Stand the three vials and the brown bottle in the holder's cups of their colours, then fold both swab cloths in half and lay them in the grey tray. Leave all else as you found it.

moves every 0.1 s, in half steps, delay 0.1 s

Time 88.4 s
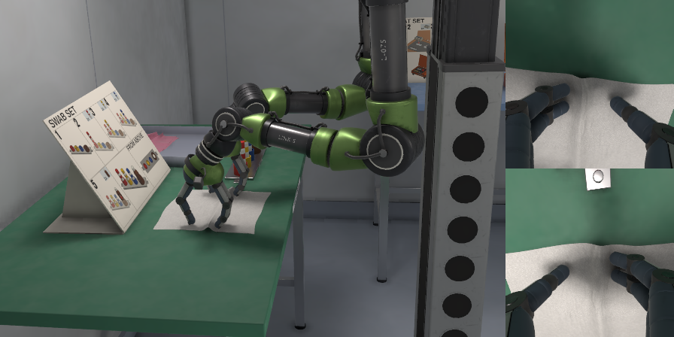C519 R476643630497600500598503483048t500467646i512532647m488532647e576589656 L467643582497600500401497516048t500533645i512469647m488468646e563589538

R511494499509500550500 L513494498509500550500
R515494498509498548500 L515494498509502548500
R510498498505498528500m500499500 L508496499506502529500
R493502502 L493500502i500498500
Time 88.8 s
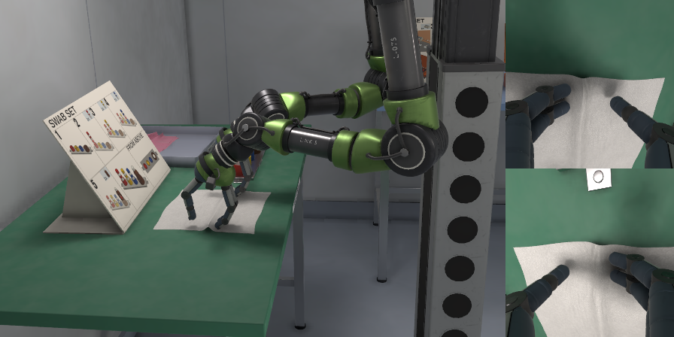C519 R477641630475597504595525483047t500467646i512531646m488531646e585588660 L469642581475597504405475516046t500533645i512470646m488469646e571587532

R480502504500500503500i500502501 L480502504
L480502504i500498500
R486506504500500497500 L486504504498500496500
R489510503496502475500 L487508502494500473500i500502501
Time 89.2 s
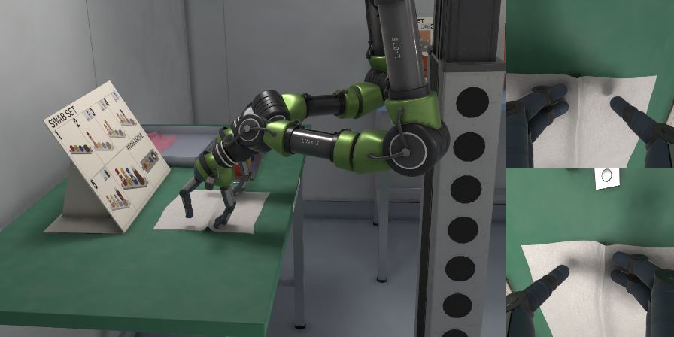C519 R475641630474596504595526484050t500467646i512536647m488532646e584588660 L466641582473596504405473516050t500533645i512465646m488468646e571587532

R486512504491500452500i500496500 L487510502493500451500
R486510504492500455500i500496500 L487508502493500454500i500503501
R490506502495498472500i500496500 Li500503501
Li500503500
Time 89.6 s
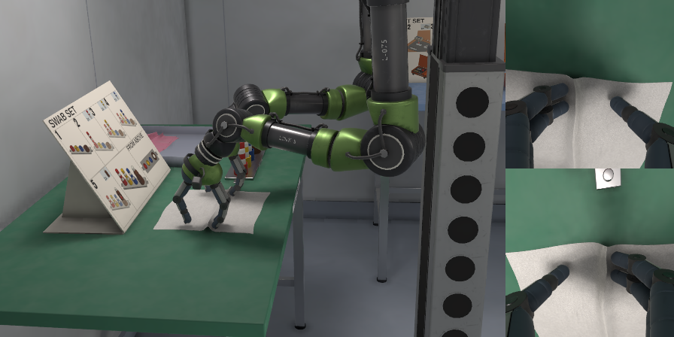C519 R473643630495600501598505482049t500467646i512534647m488532646e576589656 L465643582495600501401495516049t500533645i512466647m488468646e563589538

Ri500497500
hold
Li500501500
Ri500501500 Li500499500
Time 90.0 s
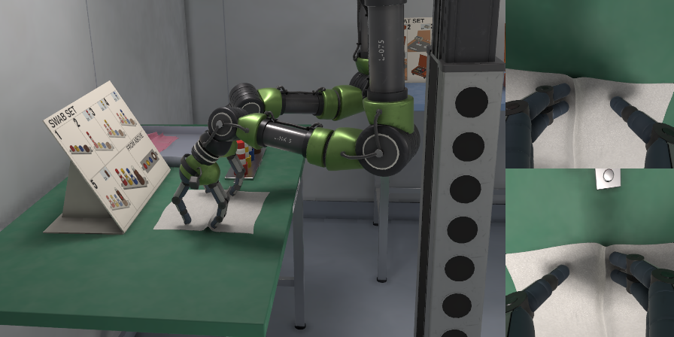C519 R474643630498600501598503483048t500467646i512531647m488532646e574589655 L465643582497600500401497517048t500533645i512469647m488468646e561589539

hold
R501498501
hold
hold
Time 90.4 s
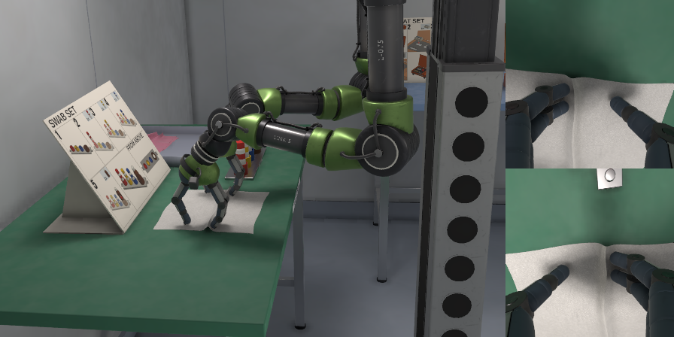C519 R473643631498600501598503483048t500467646i512532647m488532646e574589655 L465643582497600500401497517048t500533645i512468647m488468646e561589539

hold
R503500500
hold
R503500500499500499500t500505500i500495500m500495500 L501500501500500497500t500495500i500506500m500505500
R504500498498500496500 L503502500500500494500
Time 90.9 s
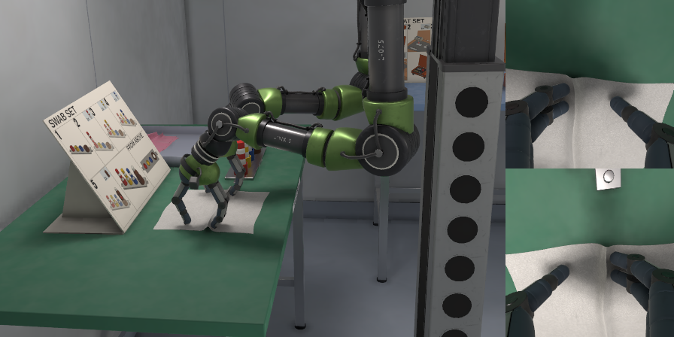C519 R474643631497600501598503483048t500467646i512532647m488532646e574589655 L465643582497600500401497517048t500533645i512468647m488468646e561589539

R506500500498500493500t500505500i500495500m500495500 L504502498498500493500t500495500i500506500m500505500
R506502500t500505500i500495500m500495500 L507502498t500495500i500506500m500505500
R507500498t500505500i500495500m500495500 Lt500495500i500506500m500505500
R507500498t500505500i500495500m500495500 L507500498t500495500i500506500m500505500
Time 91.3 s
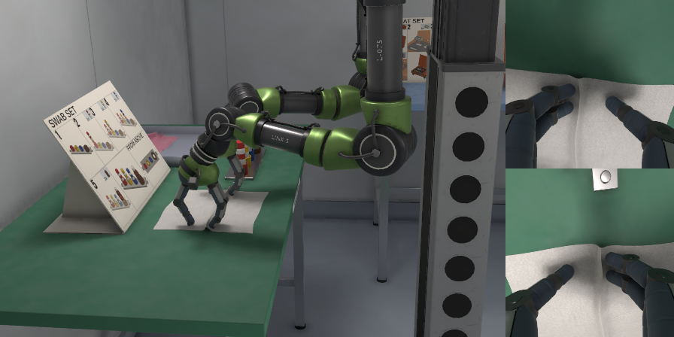C519 R474643631501600500599499483034t500474646i512525647m488525646e573589654 L466643582500600499401501517033t500526645i512476647m488475646e560589539

R508500497t500505500i500494500m500495500 L507498498t500495500i500506499m500505500
R507500498t500505500i500495500m500496500 L507498498t500495500i500506499m500505500
R508500499t500505500i500494500m500495500 L506500500t500495500i500506500m500505500
R508500499t500505500i500494500m500496500 L506500500t500495500i500505500m500505500
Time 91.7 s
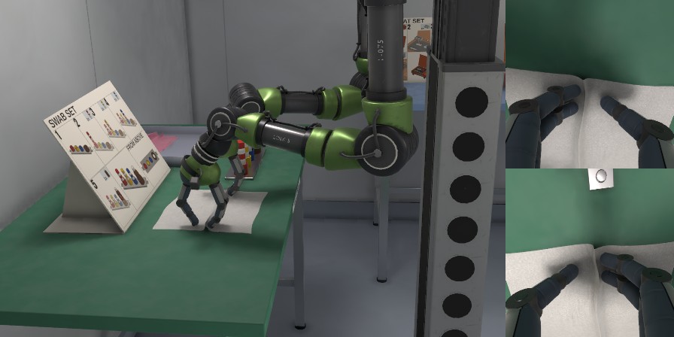C519 R475643630501600500599499483024t500479646i512520647m488520646e574589655 L467643582500600499401500517022t500521645i512482646m488480646e560589539

R508500499t500506500i500494500m500495500 L508500499t500495500i500505500m500505500
R508500499t500506500i500494500m500495500 L508500499t500495500i500505500m500505500
R508502499t500506499i500494499m500495500 L508500499t500495500i500505500m500505500
R508502499t500506499i500494499m500495500 L507500498t500495500i500505500m500505500
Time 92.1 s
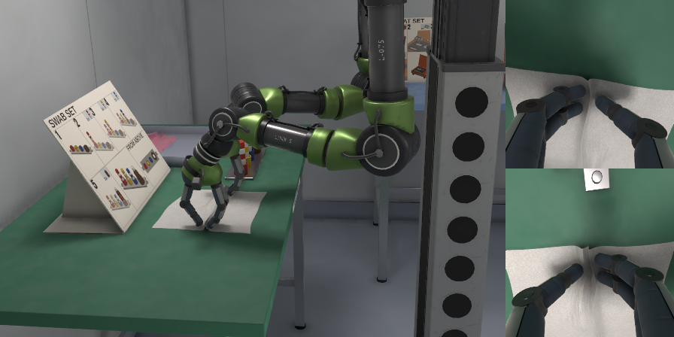C519 R476643630501600500599499483012t500484646i512513647m488515646e575589655 L468643582500600499401500517011t500515646i512488647m488486647e561589539

R508502499t500506500i500495500m500495500 L507500498t500495500i500505500m500505500
R510502498i500495500m500495500 Lt500495500i500505500m500505500
Rt500505500i500496500m500495500 L506502500t500495500i500506500m500505500
Rt500501499i500495500m500495500 Lt500494500i500506500m500505500
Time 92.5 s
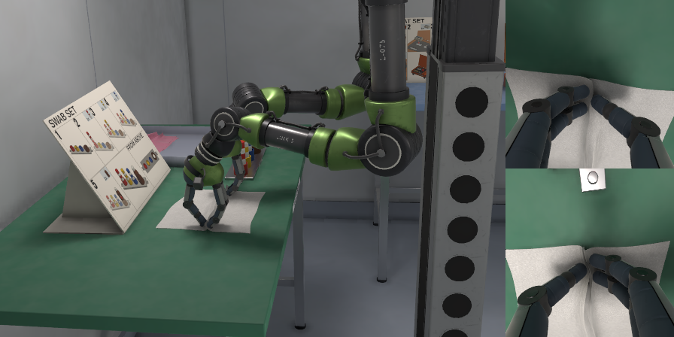C519 R477643630500600500599500483003t500488646i512507647m488509647e576589655 L468643581500600499401500517001t500510646i512491647m488491647e562589538

Ri500495500m500495500 L503502500t500494499i500502499m500506500
Ri500495500m500494500 Lt500498499m500506500
Ri500495500m500494500 Lt500496498i500504498m500503498
Rt500504499i500497499m500497499 Lt500491496i500508497m500506496
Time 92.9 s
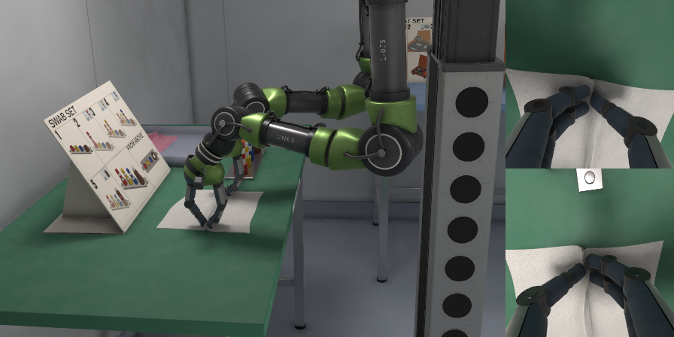C519 R478643630501600500598499483000t500487646i512504647m488505648e576589656 L469643581500600499401500517000t500509647i512492647m488493648e562589538

R500500500t500510497i500494497m500494497 L500502500t500486494i500511496m500509495
Rt500515494i500490495m500490495 L501498499t500483492i500513495m500512495
R500496500t500515493i500489494m500489494 L503496500m500512495
R501490501 L503492500
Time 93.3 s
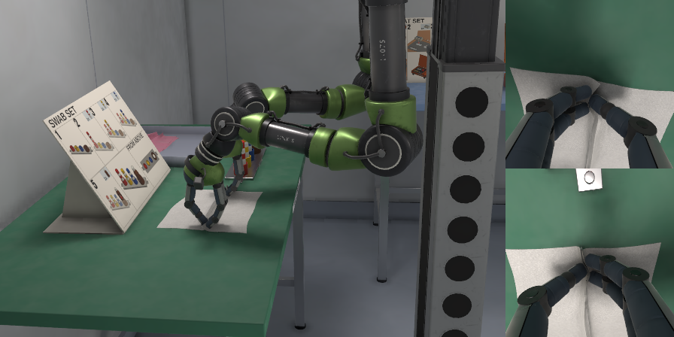C519 R478643630501600500599499483000t500489646i512503647m488504647e576589656 L469643581500600499401500517000t500507646i512494647m488494647e562589538

R501484501 L503486500
R501480501t500514494i500489495 L501480499
R503482500 L501480499
hold
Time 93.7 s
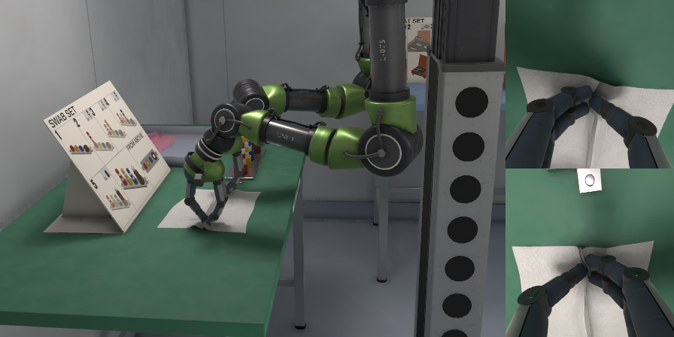C519 R478640630501600500599499483000t500489645i512503647m488504647e576589656 L469640582500600500401500517000t500507646i512494647m488494647e562589538

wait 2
R500498500
hold
R501486501 L501486499
R501464501 L501464499
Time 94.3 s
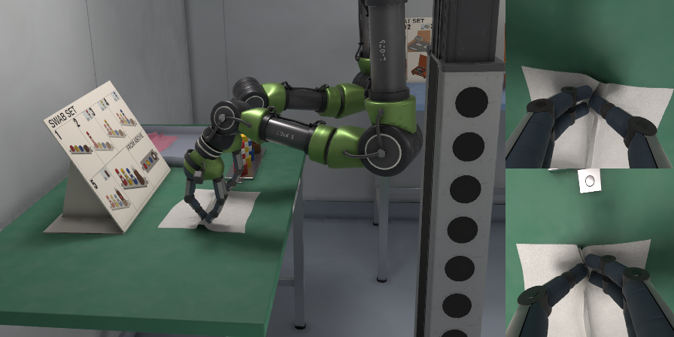C519 R478639630501600500599499483000t500489645i512503647m488504647e576589655 L469640581500600499401501517000t500508646i512494647m488494647e562589538

R501436501 L501436499
R501410501 L503410500
R500392503 L500392503
R499380507501502501500 L499380507
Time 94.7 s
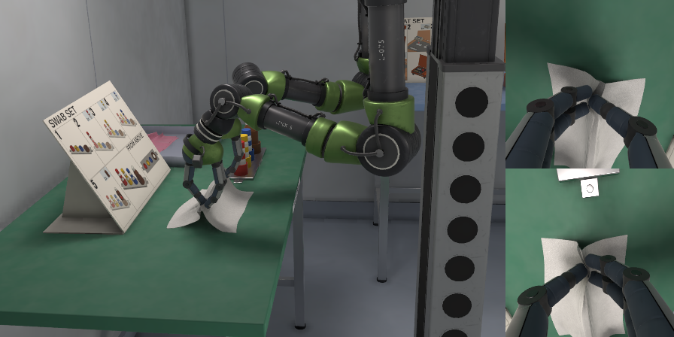C519 R478626630500600499599499483000t500489645i512503647m488504647e574589655 L469626582500600500401500517000t500507646i512494647m488494647e560589539

R493380523502504504500 L491380522500500503500
R480388549502510507500 L479386548502502507500
R467408580502516513500 L465408579502502513500
R454434606504522517500 L451432606504502517500
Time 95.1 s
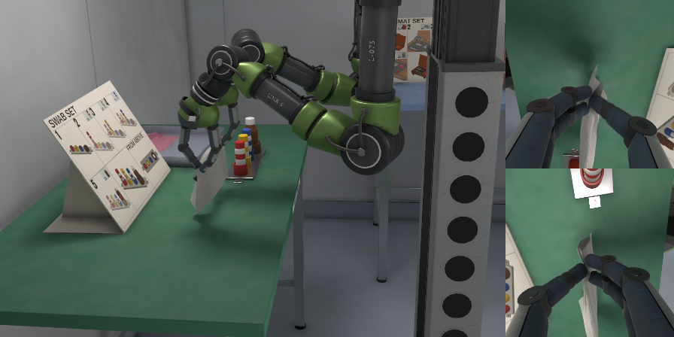C519 R474607637496600500598504478000t500489645i512503647m488504647e568590653 L465607588496600500402496517000t500507646i512494647m488494647e551590544

R449456623507526519500 L444454624504502520500
R447468629508528521500 L440466631504502522500
R450474619510526519500m500489495 L446474621504502520500
R459480597508520515500 L456480598504502517500
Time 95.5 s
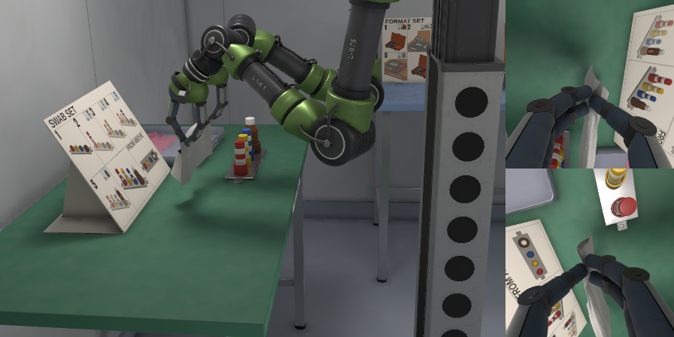C519 R465600658486599505592515464000t500489645i512503647m488505647e565590652 L455600610485599502403485518000t500507646i512494647m488494647e539588555

R473484567506514511500 L470486567502500513500
R486492533
L495498512502500504500
hold
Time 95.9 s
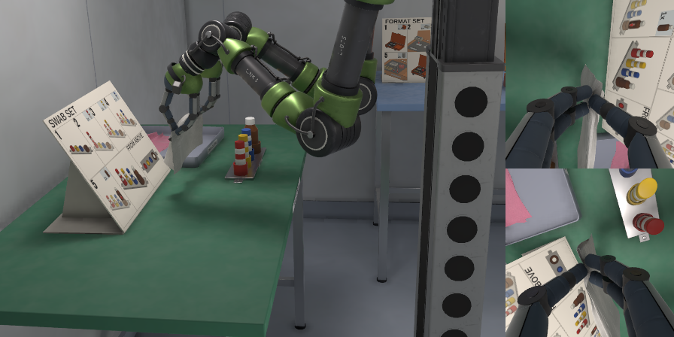C519 R461598667482598508589520459000t500489645i512503647m488505647e562590652 L451598619480598503404480518000t500507646i512494647m488494647e535586560

hold
hold
R501500499
hold
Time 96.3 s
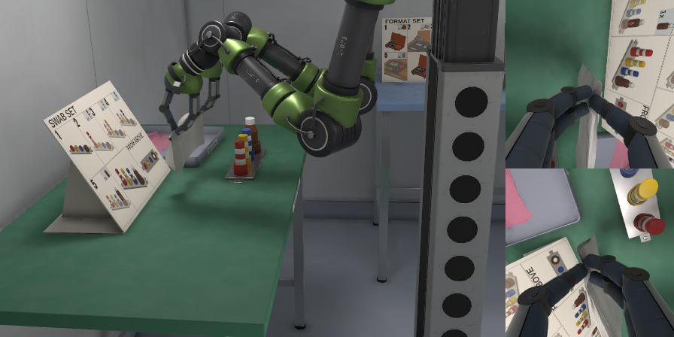C519 R461598667481598508589521459000t500489645i512503647m488505647e562590652 L451598619479598504404479519000t500507646i512494647m488494647e535586560

L501500496
hold
hold
hold
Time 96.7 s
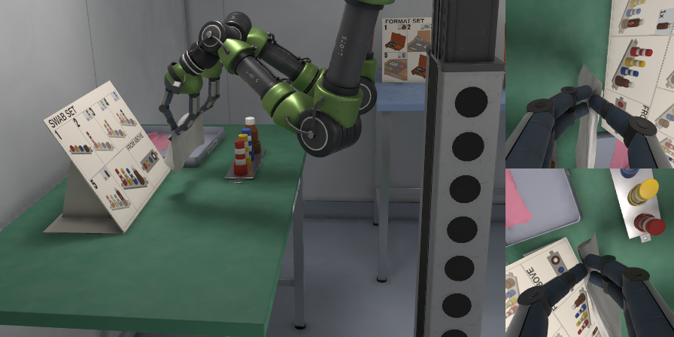C519 R461598667481598508589521459000t500489645i512503647m488505647e562590652 L451598619479598504404479519000t500507646i512494647m488494647e535586560

hold
hold
hold
hold
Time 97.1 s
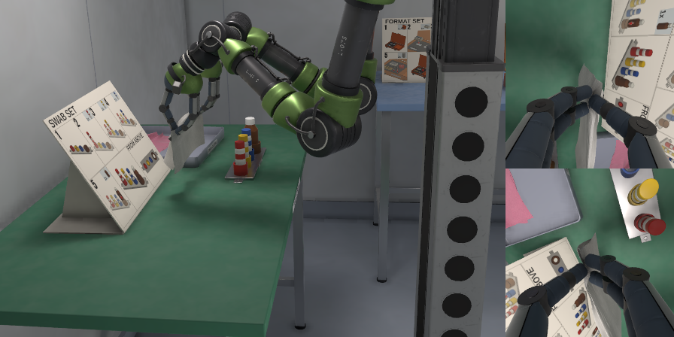C519 R461598667481598508589521459000t500489645i512503647m488505647e562590652 L451598619479598504404479519000t500507646i512494647m488494647e535586560

hold
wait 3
B500499500
B500494500
B501485500
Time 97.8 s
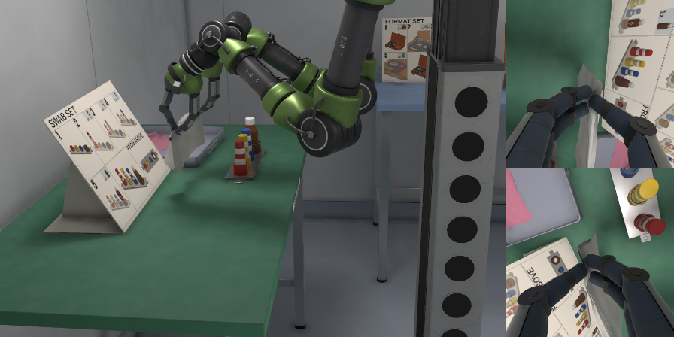C519 R461598667481598508589521459000t500489645i512503647m488505647e562590653 L451598619479598504404479519000t500507646i512494647m488494647e535586560

B501473499
B501462499
B501453499
B502446499
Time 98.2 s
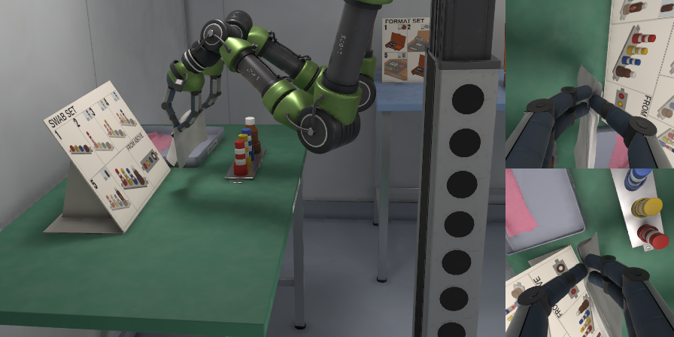C519 R462598679481598509589521459000t500489645i512503647m488505647e564590668 L452598631480598505404479519000t500507646i512494647m488494647e537586576

B502441498
B502438498
R503500497 B502436499
B503436499
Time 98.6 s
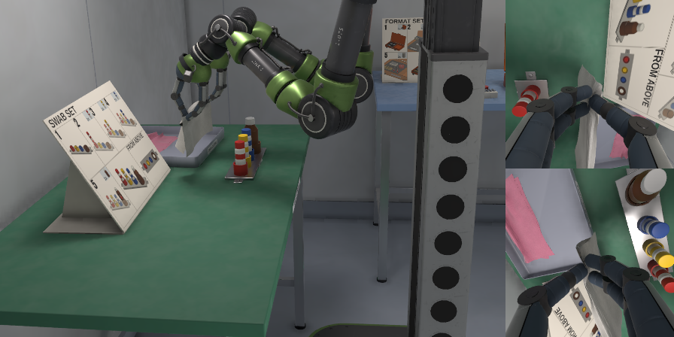C519 R465598706481598509588521458000t500489645i512503647m488505647e566590694 L455598658480598504404479519000t500507646i512494647m488494647e539586602

B502439499
B502444498
B502450499
B502458499
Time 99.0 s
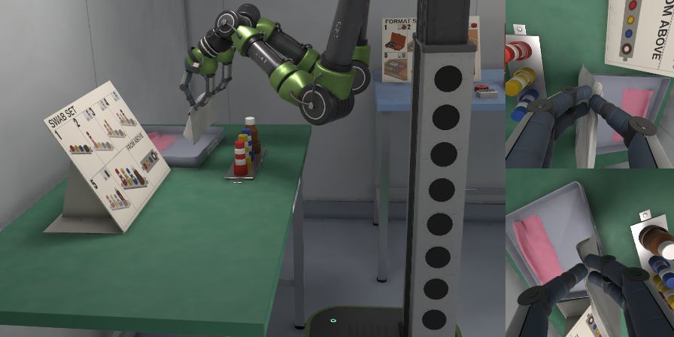C519 R467599729481598508588520458000t500489645i512503647m488505647e569590713 L457598681480598504404479520000t500507646i512494647m488494647e541586621

B501468499
B500478499
B500489500
hold
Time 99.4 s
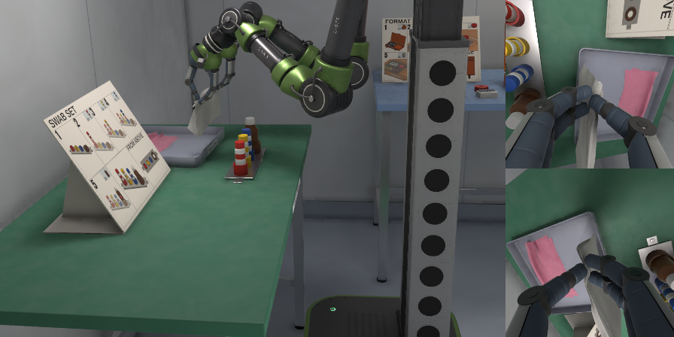C519 R469598745481598508588520458000t500489645i512503647m488505647e570590729 L458598697479598504404479520000t500507646i512494647m488494647e542586636

hold
hold
hold
hold
